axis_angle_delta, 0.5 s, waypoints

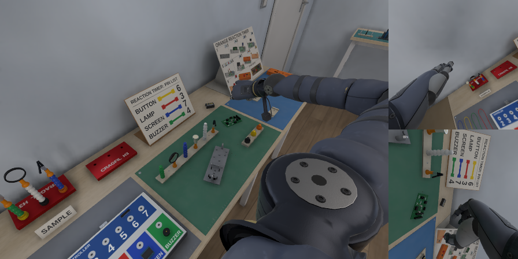R 403 -730 146, 30 -71 -64, 87 47 -12, 24, tips 15 20 125, 15 73 125, 6 43 74, -10 40 66, -22 39 60. L 469 58 483, 0 0 -100, -100 0 0, 29, tips 56 -104 74, 27 -143 97, 5 -153 102, -18 -145 97, -40 -123 85. Base. Head -50 42. Camera 104 -64 602, 48 -56 -67, -76 -65 0

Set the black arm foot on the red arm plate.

right position: -6.5 3.5 -5.5; rotation: 0.88 0.21 -0.43 30.1; gripper: 2.4; thumb: 0.0 0.0 0.0; index: 0.0 0.0 0.0; middle: 0.0 0.0 0.1; ring: 0.0 0.0 -0.1; little: 0.0 0.0 0.0
left position: 0.0 0.0 0.0; rotation: 0.12 -0.99 -0.01 0.1; thumb: 0.1 0.0 0.0; index: 0.0 0.0 0.0; middle: 0.0 0.0 0.0; ring: 0.0 -0.1 0.0; little: 0.0 0.0 0.0
base: 0.0 0.0 0.0
